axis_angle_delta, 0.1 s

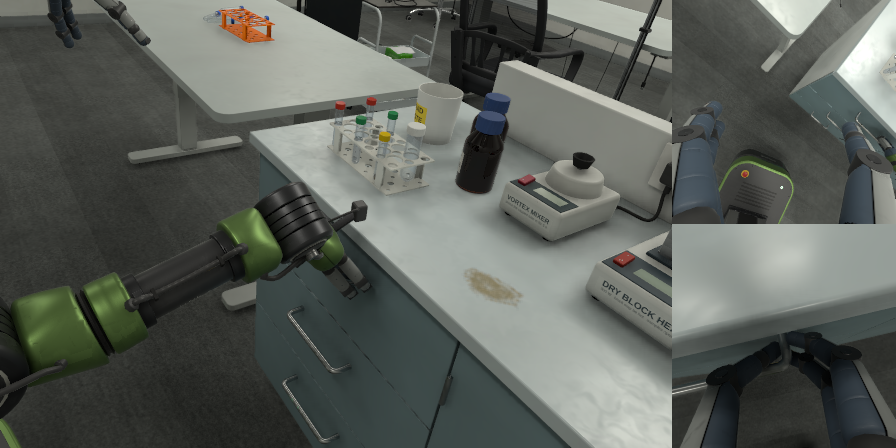R 672 -269 60, 57 -21 -79, -35 -94 0, 1, tips 0 -10 144, 12 11 145, -12 5 146. L 544 211 319, 45 1 -89, 38 -91 18, 126, tips 0 75 145, 12 -74 147, -12 -74 147. Camera 159 -677 590, 62 56 -55, 71 -70 10

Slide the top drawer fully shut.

right position: 0.0 0.0 0.4; rotation: -0.50 -0.63 0.60 0.8; gripper: 0.5; thumb: 0.0 -0.3 0.0; index: 0.0 0.3 0.0; middle: 0.0 0.2 -0.1
left position: 0.1 0.0 0.0
